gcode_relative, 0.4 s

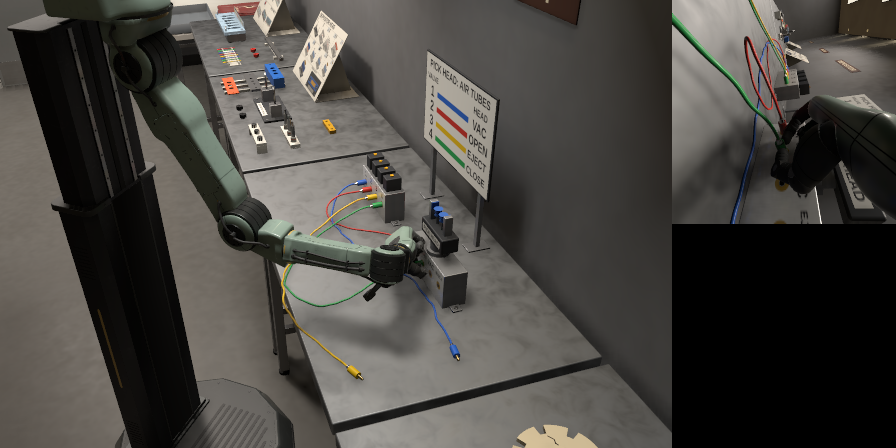R 621 213 931, 43 58 -68, -61 75 26, 2, tips 24 40 128, 26 69 131, 8 54 76, -14 51 67. Base. Camera 956 -1050 1862, -34 77 -53, 92 38 -4

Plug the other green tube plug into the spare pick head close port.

G91 G1 X-4.3 Y-4.7 Z1.3 A0.0 B0.0 C0.0 S3.2
M100 (thumb) -1.4 -20.7 10.3
M100 (index) -1.1 18.9 11.3
